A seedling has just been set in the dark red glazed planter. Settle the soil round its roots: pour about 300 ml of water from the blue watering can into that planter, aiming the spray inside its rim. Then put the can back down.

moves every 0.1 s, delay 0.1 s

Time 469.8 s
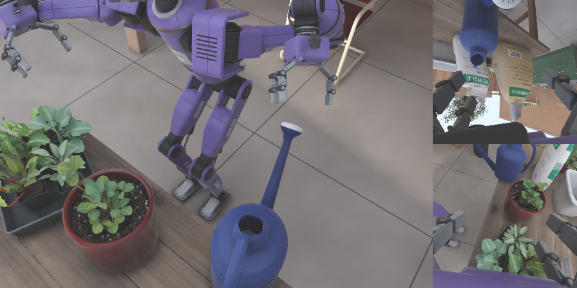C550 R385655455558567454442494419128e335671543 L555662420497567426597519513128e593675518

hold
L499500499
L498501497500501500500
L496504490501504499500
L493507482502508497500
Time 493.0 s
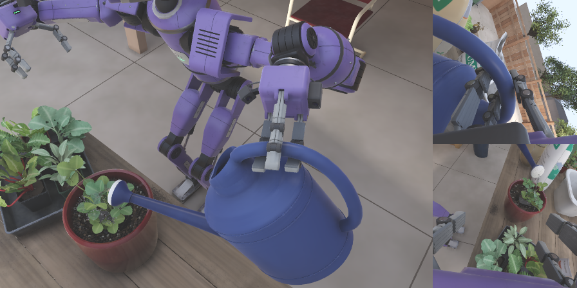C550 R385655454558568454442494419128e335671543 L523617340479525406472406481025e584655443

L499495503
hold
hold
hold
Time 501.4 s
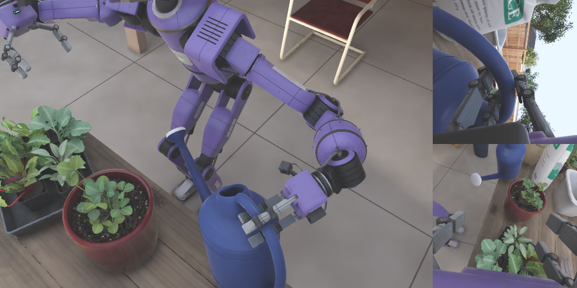C550 R385655454558568454442494419128e335672543 L519682342413525457491407465027e580699446

L509511488509500504500e495497491
L509510488510500505500e494497490
L510511487511499505500e494496489
L510510487511499505500e493495486
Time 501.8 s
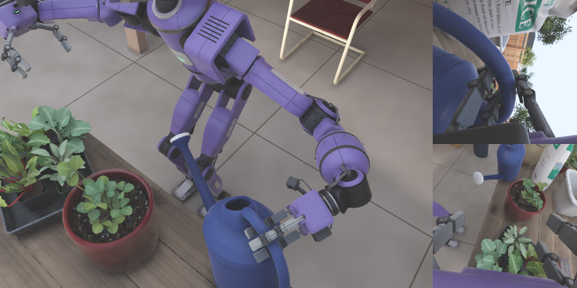C550 R385655454558568454442494419128e335671543 L523689335412524459495410458029e577700442

L509511488510500505500e493495487
L509514488510500504500e492495487
L509516487510499504500e492495486
L508518487509499504500e491496487
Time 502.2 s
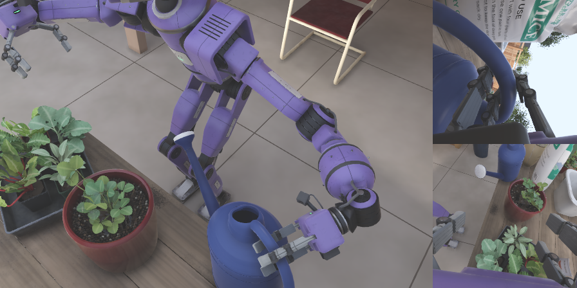C550 R385655454558568454442494419128e335672543 L528695329410522462501414448028e573698435

L508517488509499503500e490495486
L506513491507499502500e491496488
L504507494506499502500e493497491
L503504498e496497494
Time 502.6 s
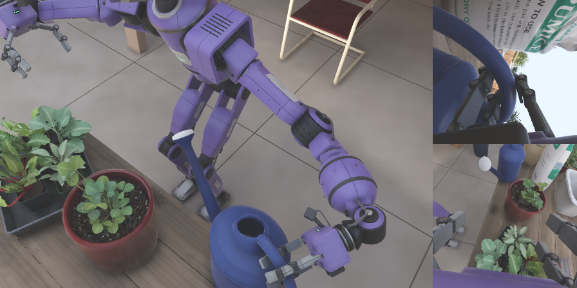C550 R385655454558568454442494419128e335671543 L531700324410521463504418443025e568697429

L501502500504500501500e499496497
hold
L500500502
hold
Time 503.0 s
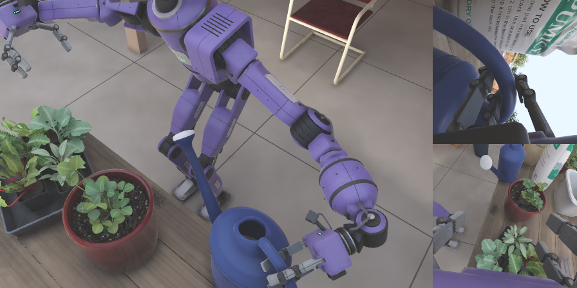C550 R385655454558568454442494419128e335671543 L531701323410522463505419442024e568696428

hold
L500501502500500500534
hold
hold
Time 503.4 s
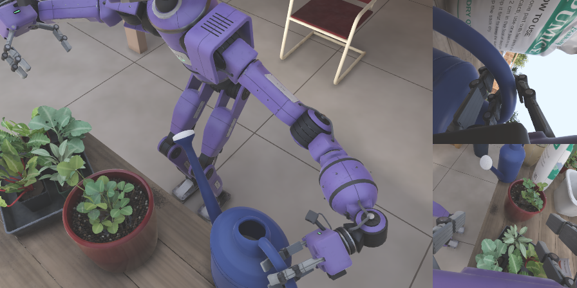C550 R385655455558568454442494419128e335671543 L531701323410521462505418443024e568696428

hold
hold
hold
hold
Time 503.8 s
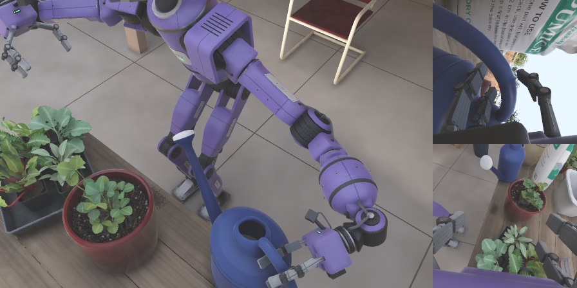C550 R385655455558567454442494419128e335671543 L531701323410521463505419442064e568696428

hold
L501500501
L504499502
L511497504
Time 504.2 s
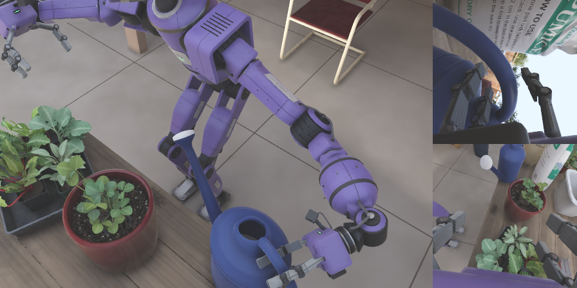C550 R385655455558567454442494419128e335671543 L532701324410522463505419442066e569696429

L520494508
L526492511
L530491512
L531489512
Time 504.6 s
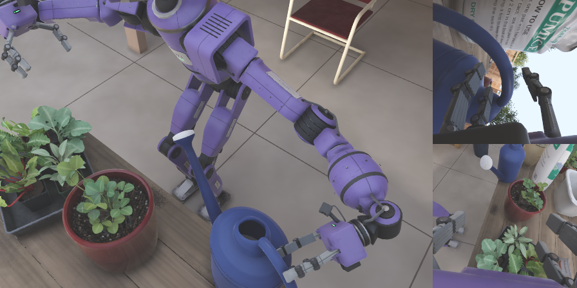C550 R385655455558567454442494419128e335672543 L543698328410522462505419442066e572693431

L532488513
L533484513
L534479514
L534477514
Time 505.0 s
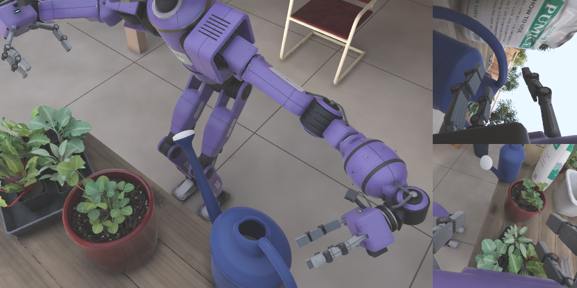C550 R385655455558567454442494419128e335672543 L558691334410522462505419442066e575685432

L532477513
L525481510
L515488506
L506494503
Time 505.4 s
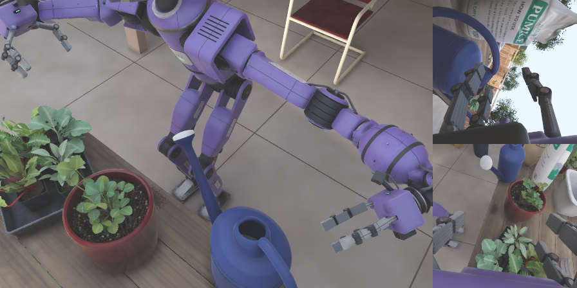C550 R385655455558567454442494419128e335672543 L569683339410522463505419442066e575676430

L502498501
hold
hold
hold
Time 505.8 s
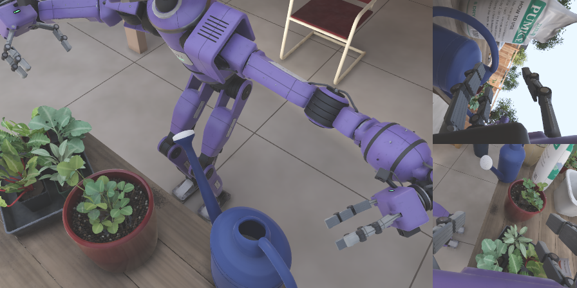C550 R385655455558567454442494419128e335671543 L569682339410522463505419442066e575675430

hold
L497502498500500500490
L493505497
L484510494499500499500
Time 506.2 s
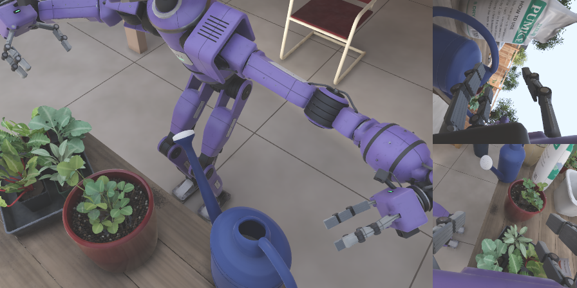C550 R385655455558567454442494419128e335671543 L568683339410522463504419442062e575676430

L476514491498499499500
L470518489497498499500
L467520488497498498500
L467518488497499498500
